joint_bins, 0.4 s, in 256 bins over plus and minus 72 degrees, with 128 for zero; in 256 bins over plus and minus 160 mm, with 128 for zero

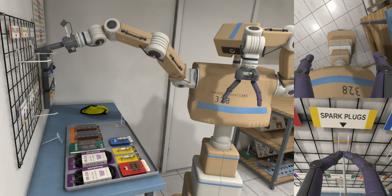R joints 130 22 79 64 39 -7 -38, 360 -878 498, 41 -86 -30, -90 -43 0, 0, tips 0 -7 146, 0 9 147. L joints 154 -18 -107 76 -64 66 -79, 281 -42 339, 0 0 -100, 0 -100 0, 126, tips 0 75 146, 0 -74 147. Torso joints 486. Base. Camera 1131 -384 566, -96 -7 -28, -9 99 7

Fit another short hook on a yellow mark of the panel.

131 135 130 111 128 140 134 1 128 128 128 128 128 128 128 128 128 128 128 128 128 255 128 128 128 128 128 128 128 128 128 128
